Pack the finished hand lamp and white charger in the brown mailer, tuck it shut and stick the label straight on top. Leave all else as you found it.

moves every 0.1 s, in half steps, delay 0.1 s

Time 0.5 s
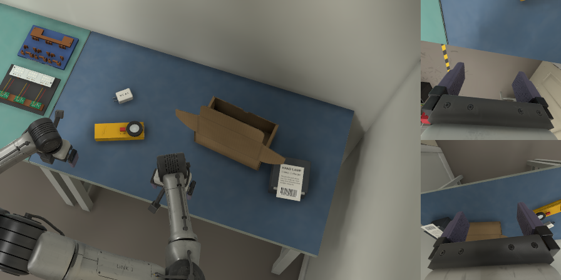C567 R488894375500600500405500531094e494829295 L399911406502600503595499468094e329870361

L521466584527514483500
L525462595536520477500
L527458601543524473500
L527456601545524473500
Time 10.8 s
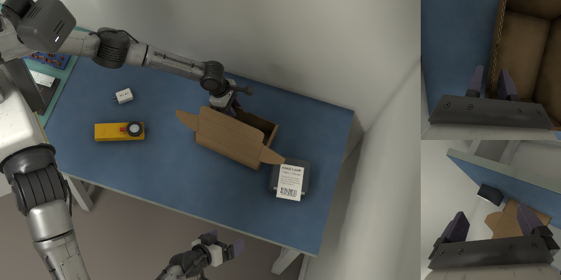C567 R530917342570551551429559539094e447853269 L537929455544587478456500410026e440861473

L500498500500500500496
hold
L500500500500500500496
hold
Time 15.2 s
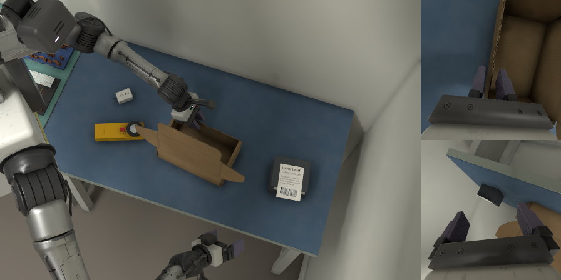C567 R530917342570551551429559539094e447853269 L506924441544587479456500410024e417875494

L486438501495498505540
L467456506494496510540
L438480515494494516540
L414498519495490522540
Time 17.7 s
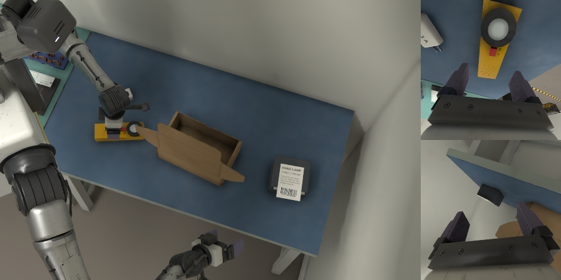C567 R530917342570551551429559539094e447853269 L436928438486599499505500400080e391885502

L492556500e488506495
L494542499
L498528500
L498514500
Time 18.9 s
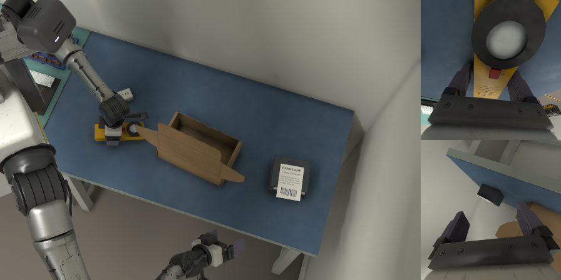C567 R530917342570551551429559539094e447853269 L434942438486599499505500400068e388887500

hold
hold
hold
L500500500500500500492
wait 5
L500484500
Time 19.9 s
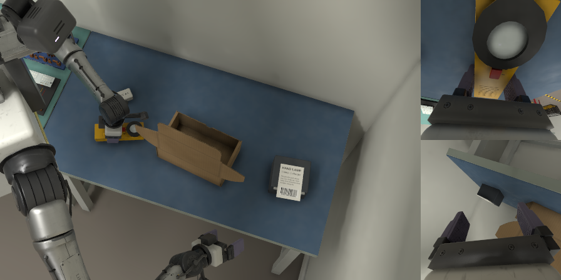C567 R530917342570551551429559539094e447853269 L434942438486599499505500400054e388887500

L502466500498500499500
L505448503495504497500
L512436507495510497500
L537430509490520494500
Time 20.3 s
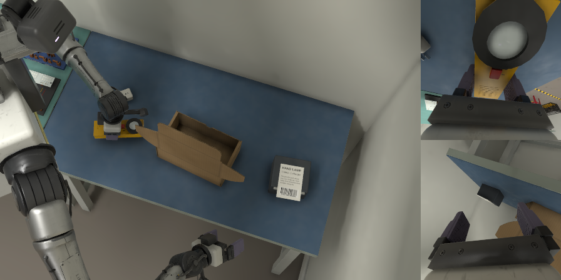C567 R530917342570551551429559539094e447853269 L435934439487599497503498400054e388886502

L563434511488526493500
L583444512488526493500
L595456510490524492500
L600462506492522492500
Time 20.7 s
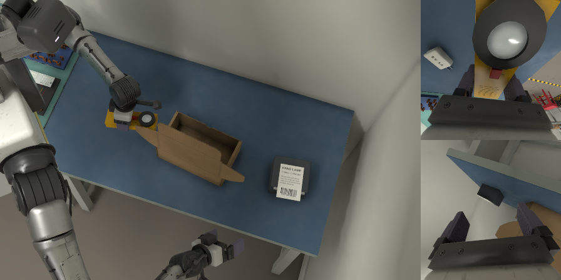C567 R530917342570551551429559539094e447853269 L449921441491599491485490402054e397880505

L603466501494522493500
L604470495497520495500e577466477
L603474485499518496500
L601476473503516497500
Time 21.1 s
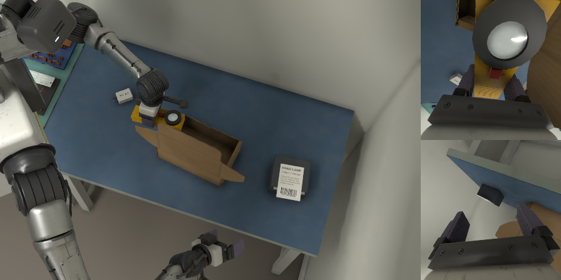C567 R530917342570551551429559539094e447854269 L471914441493599489469487406054e412873502

L596480462506514499500
L591484453510512500500
L586488448513510503500
L575494453514508505500
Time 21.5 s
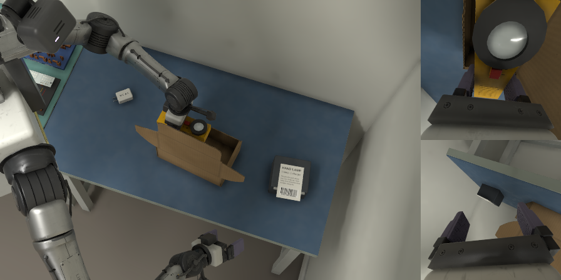C567 R530917342570551551429559539094e447854269 L492910432491599495459492409054e430866488

L559500463516506504500
L536506479513504503500
L518508489509502502500
hold
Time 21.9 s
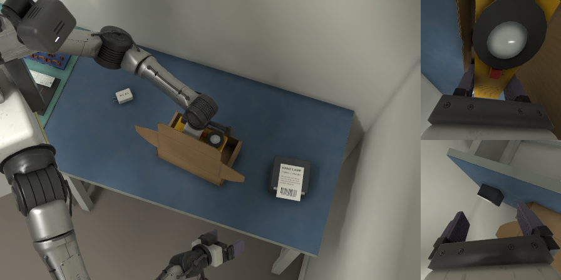C567 R530917342570551551429559539094e447854269 L503910425488599505456499410054e442859472

L500502500502500501500
hold
L500500500500500500500
L500502500
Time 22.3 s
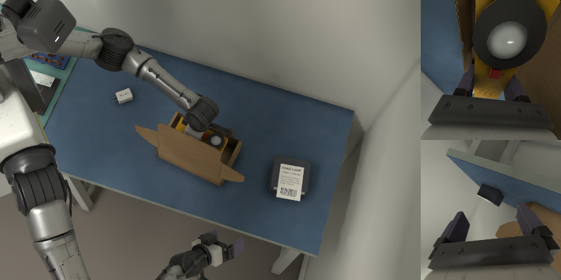C567 R530917342570551551429559539094e447853269 L503911425487599506456500410054e443858469

L500514500
L500530498500502498500
L500548498
L500560498
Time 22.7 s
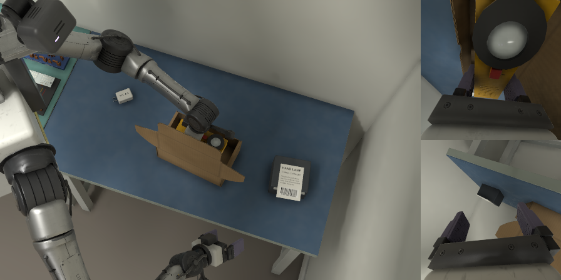C567 R530917342570551551429559539094e447853269 L503916425488599506455500411054e442860469

L500566498
L501568498
L500566500
L500560500
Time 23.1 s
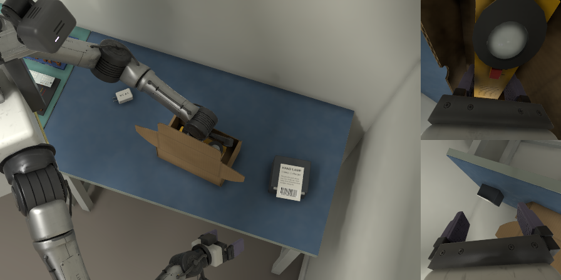C567 R530917342570551551429559539094e447853269 L503930425488599506455500411054e441864463

L500546500
L502530500
L502520500
L500516500500500500514
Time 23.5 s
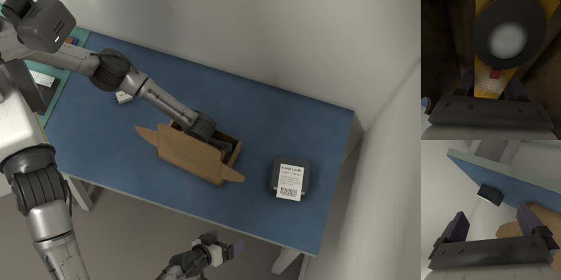C567 R530917342570551551429559539094e447853269 L503939425488599506455500411054e440866456

L500510500
hold
hold
hold
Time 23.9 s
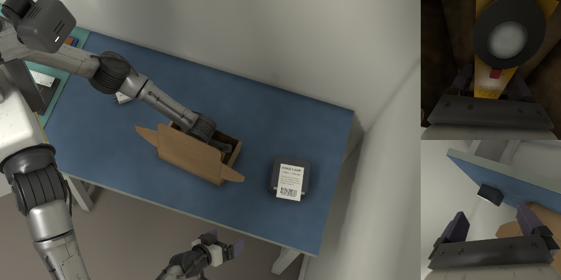C567 R530917342570551551429559539094e447853269 L503941425488599506455500411068e440866454

hold
L500484500
L500466500e503492530
L500442502e507486544
L500426502
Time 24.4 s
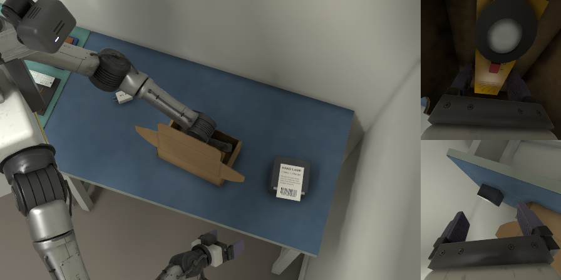C567 R530917342570551551429559539094e447853269 L503938425488599506455500411068e440865457

L500418500
L498420500500498500500
L494434508500494500500
L486456518498488500500
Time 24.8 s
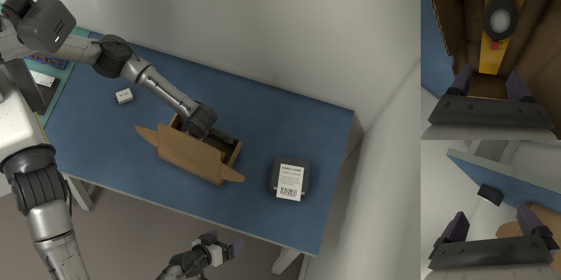C567 R530917342570551551429559539094e447853269 L503921425488599506455500411068e441861467

L469476534496478501500
L451494551494468501500
L435512561494462501500
L425520564494460501500e429538581
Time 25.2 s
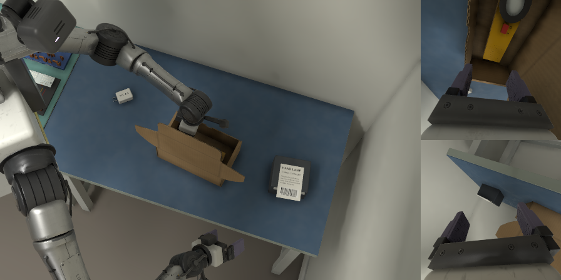C567 R530916342570551551429559539094e447853269 L497914432488599502470498405068e436864479

L421524565495460503500e424534578
L424522566497462505500
L426520570499464504500
L426516570499468504500
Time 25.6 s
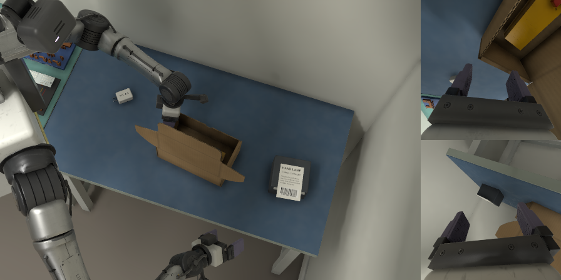C567 R530917342570551551429559539094e447853269 L480919446487599494499494400068e420872496

L425514570501470504500
L423510571501472506500
L422506569503476505500
L423502562505478505500
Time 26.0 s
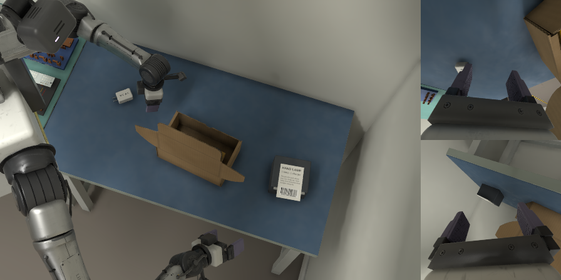C567 R530917342570551551429559539094e447853269 L464922461486599491523495403068e402875509

L430498550505480505500
L442496539503484503500
L459496527502488501500
L475496514502494501500
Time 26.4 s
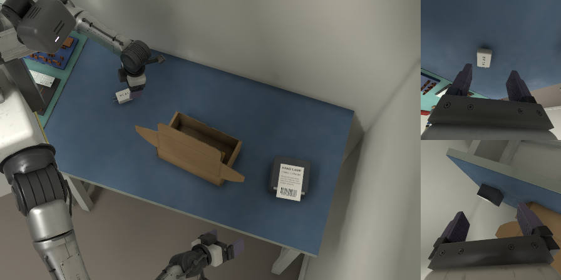C567 R530917342570551551429559539094e447853269 L450921472484598493536499407068e386873518

L489498505500498502500e494492510
hold
L500500502
hold
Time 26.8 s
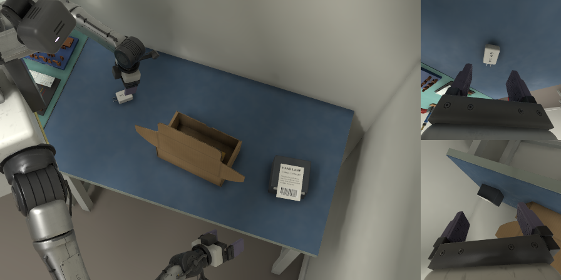C567 R530917342570551551429559539094e447854269 L445921475484598493540500408068e383872520

L500502500
L497516497
L495534495
L490554494
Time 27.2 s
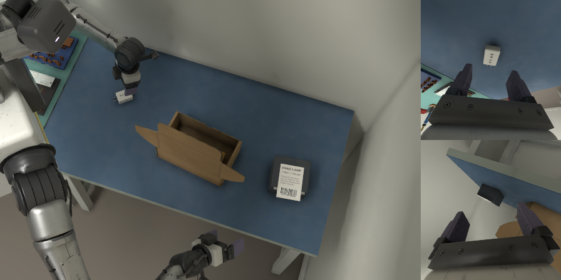C567 R530917342570551551429559539094e447853269 L445923474483598493540500408068e383872520

L488568495502498501500
L488568493
L490558494500500500500
L493542498
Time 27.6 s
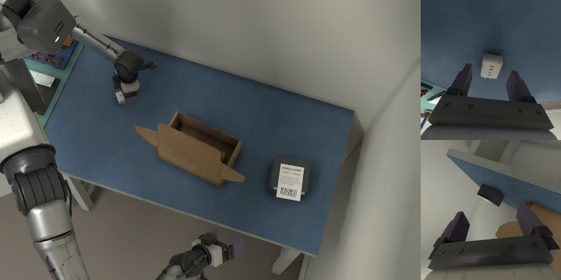C567 R530917342570551551429559539094e447854269 L443937473483598493540501409068e381876516

L496526499
L498512499
hold
hold
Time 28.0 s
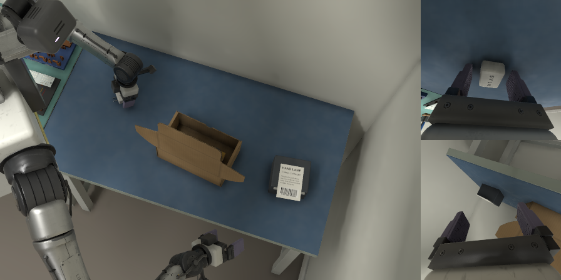C567 R530917342570551551429559539094e447853269 L442942473483598493540501408068e380878514

L500500500500500500464
hold
hold
hold
hold
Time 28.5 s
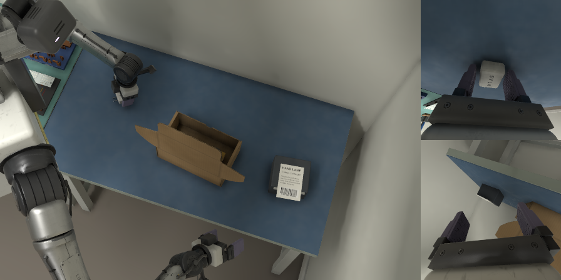C567 R530917342570551551429559539094e447853269 L442942473483598493540501408054e380878514

hold
hold
hold
L500500500500500500492
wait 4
L500486500
L502472500
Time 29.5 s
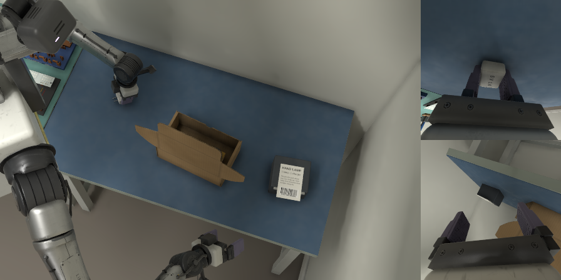C567 R530917342570551551429559539094e447853269 L442942473483598493540501408037e380878514

L509466494
L521466485500502500500
L543468467500508498500
L562470450497516497500
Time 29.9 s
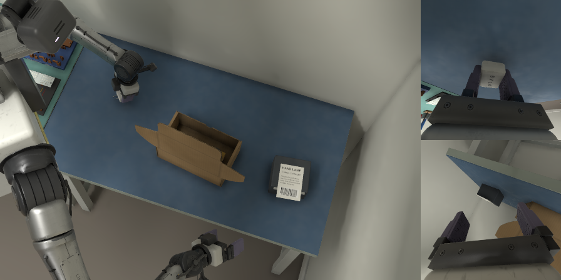C567 R530917342570551551429559539094e447854269 L444935471483598493540501408037e382877515

L572468441497522497500
L576462440499526496500
L576458442499530496500e587484462
L574456443499534496500
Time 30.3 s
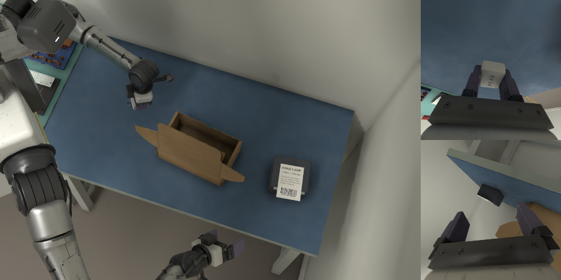C567 R530917342570551551429559539094e447854269 L456929461484599494528499404037e398878507

L573454443499536496500
L572456441499534496500
L574460441500532498500
L574464441502530500500
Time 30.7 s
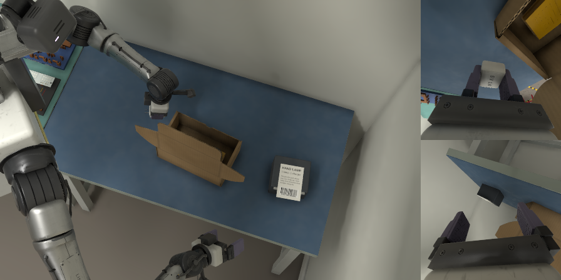C567 R530917342570551551429559539094e446854269 L474919447486599498500497400037e416873498

L573466439502526500500
L570470440502524501500
L561480448503520503500
L550490459505518503500
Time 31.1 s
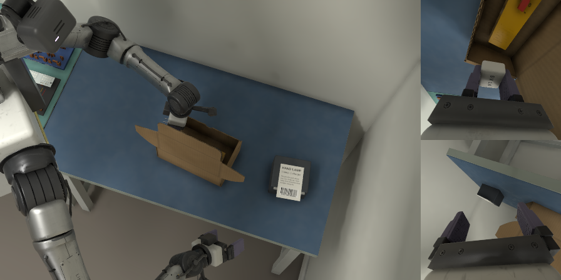C567 R530917342570551551429559539094e446854269 L488912435485599501481498402037e433866483

L529500476503514503500
L514506488502508501500
L503506497502504500500
L502502500500502500500
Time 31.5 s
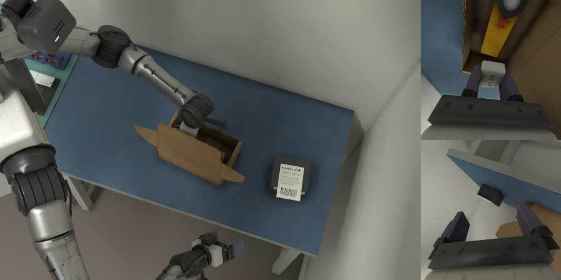C567 R530917342570551551429559539094e446853269 L497911428483598506469500405037e440861473

hold
hold
L498514499
L498532499
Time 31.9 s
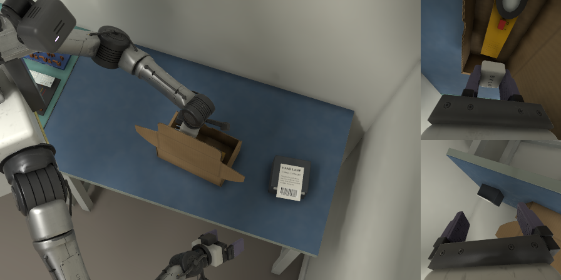C567 R530917342570551551429559539094e447853269 L498911428483598506468500405037e440861473

L500550498
L500562498
L500566500
L500562500
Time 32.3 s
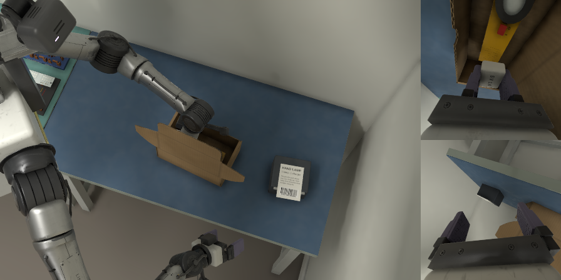C567 R530917342570551551429559539094e447853269 L498919427483598506468500405037e439864470

L500548500
L500532500
L500522500
L500516500500500500515
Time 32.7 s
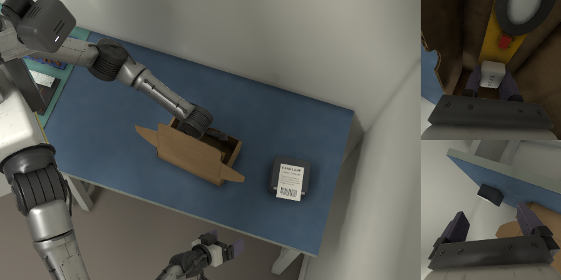C567 R530917342570551551429559539094e447853269 L497931427483598506468500405037e437867465

L500508500
hold
hold
hold
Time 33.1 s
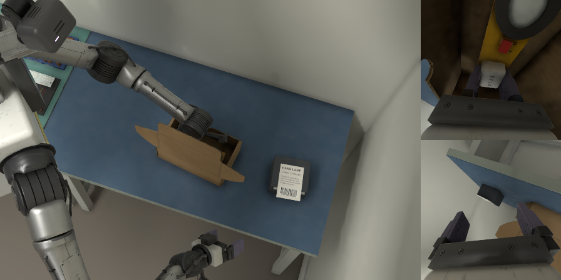C567 R530917342570551551429559539094e447853269 L497934427483598506468500405039e437867464

hold
hold
hold
L500484500e505492513
L500462500
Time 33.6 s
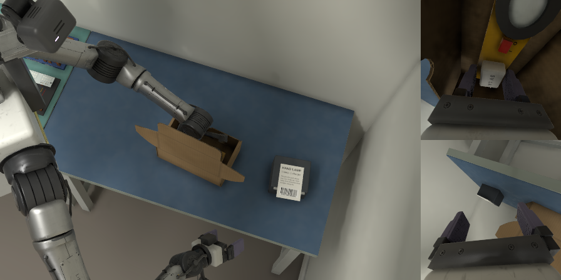C567 R530917342570551551429559539094e447853269 L497934427483598506468500405052e437867464

L502440501
R502498501500498498460 L500430502500500500472
R512492507503494495460 L500440500
R525480519508490492460 L500460500
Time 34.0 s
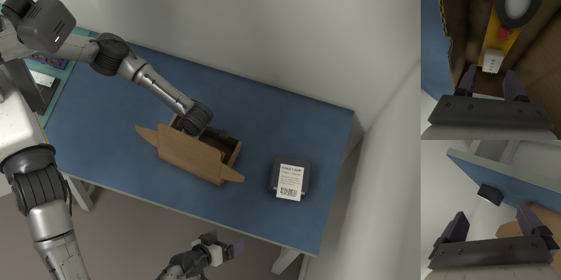C567 R530916342570551551429559538094e447853269 L498922427483598506468500405052e439864470

R540464536515478484460 L500468500500500500500
R547450550518464479460 L500464502500500498500
R544440561516452480460 L501458504499502494500
R534436564508444484460 L499454506498504492500
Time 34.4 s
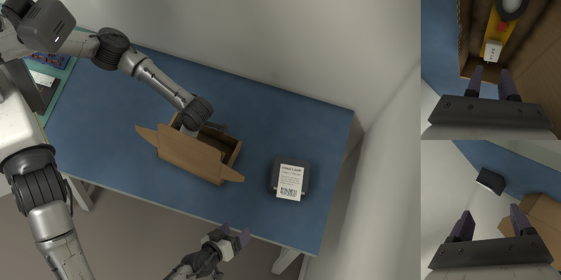C567 R538909349565538566430563532065e451856273 L497914427484598506468501405028e439862473

R519444559497440488468 L496454509497504488500
R504456550486440493500 L492456510497504486500
R494468541477442497500e563452524 L484458512496506484500
R490476533467446502500e556460527 L476460512496506483500
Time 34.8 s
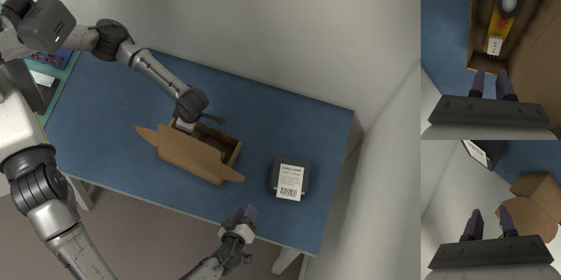C567 R543899361538532586428569506034e467848278 L497905429491599505466501406024e438861480

R488484526460452504500e555462530 L462468513491508482500
R489490523456456505500 L450474512489508480500
R491492523451462504500 L440474508489508482500e455512560
R494490526447466501500 L435474504487510482500
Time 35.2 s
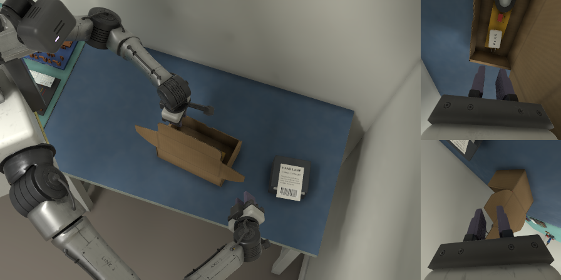C567 R540894368500558581435562456024e479840284 L489896432507600499461502408024e431863492

R498486533442472498500 L430474501488510484500
R500482541441476494500 L423472496488510486500
R506474540440482490500 L417464489491508488500
R511468534441488486500 L416458484493504489500
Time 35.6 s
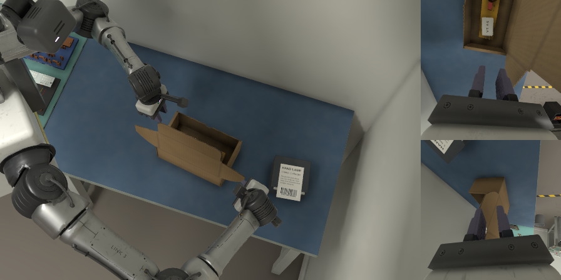C567 R539892374487583554446540425024e490835295 L476891432518598491455500411024e420865502

R513466530446494482500 L422462484
R508468525454496482500 L433470488500498500500e499490511
R497480521465498484500 L460488487502496501500e512482505
R489492521476500487500 L488504484502494501500e517488496
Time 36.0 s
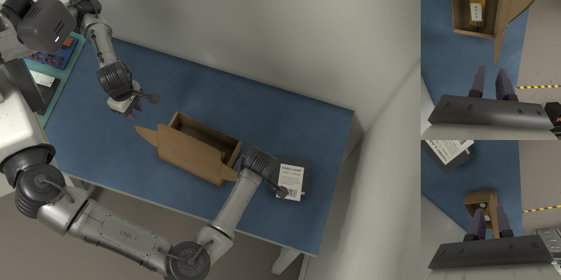C567 R542884381496599510456507411024e499829309 L457882429524596486453499412024e416866506

R483504516488502493500 L506516484e514498488
R484508510 L514518488
R491508504498500500500 L513510493
hold
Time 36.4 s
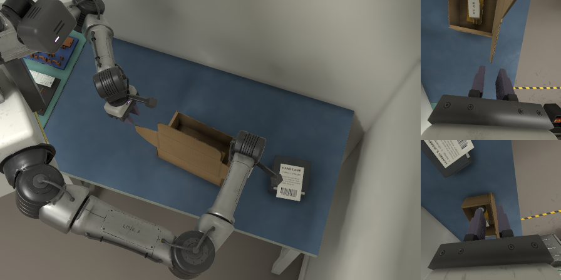C567 R539884385502600499455500410024e501828313 L456884427524596488455500410024e419865505

R500500500
hold
hold
hold
R496510501 L505510497500500502500
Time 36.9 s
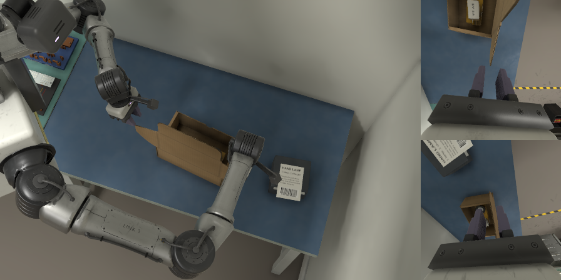C567 R538884385502600498456499410024e501828313 L457885426524596488455500411024e419865504

R493522504 L509522494
R493532504 L510530491
R494538501502498500500 L511536493500498500500
R498540500 L511538493
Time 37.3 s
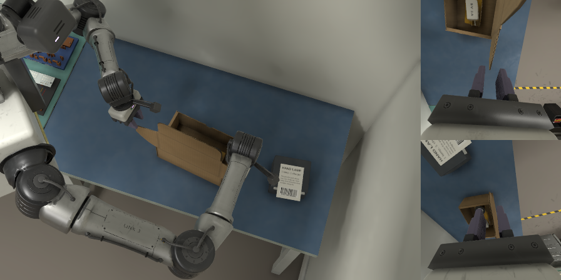C567 R537888386502600498455499410024e501830314 L459889425523597488455500411024e419866503

R500538500 L511538493
R500532500 L507532496
R500524500 L506522499
L502512500
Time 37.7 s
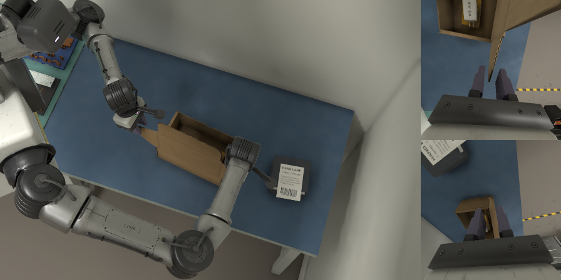C567 R537896386502600499456500410024e500834315 L461897424523597488456500410024e417869502

R500504500
L500500500
R500500500500500500496 L500498500500500500496
hold
hold
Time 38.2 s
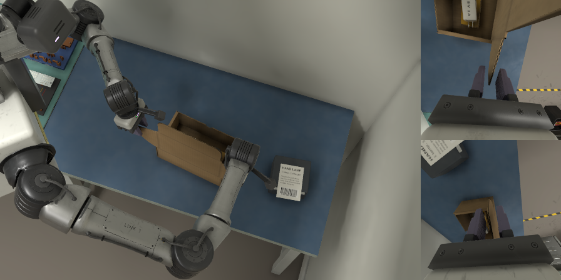C567 R537898386502600499456500410024e500835315 L461898423523597488456500410024e417870501

hold
hold
R500500500500500500496 L500500500500500500496
hold
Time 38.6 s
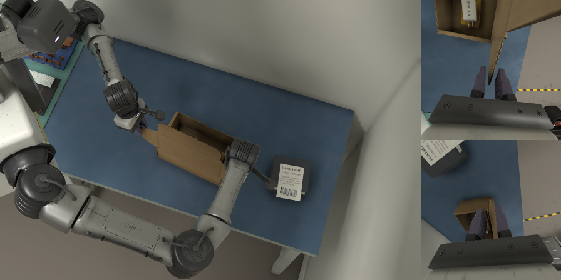C567 R537898386502600499456500410016e500835315 L461898423523597488456500410016e417870501

R500500500500500500496 L500500500500500500496
hold
R500500500500500500497 L500500500500500500497
hold
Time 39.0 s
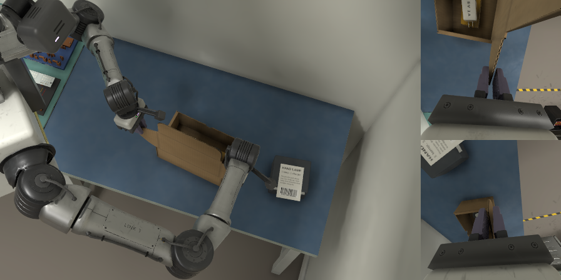C567 R537898386502600499456500410009e500835315 L461898423523597488456500410008e417870501

R500500500500500500497 L500500500500500500497
hold
R500500500500500500497
L500500500500500500497
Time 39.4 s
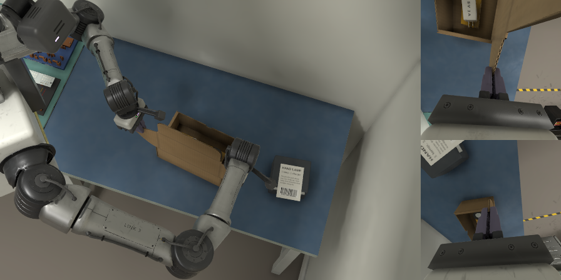C567 R537898386502600499456500410002e500835315 L461898423523597488456500410003e417870501

hold
R500500500500500500506
L500500500500500500506
hold
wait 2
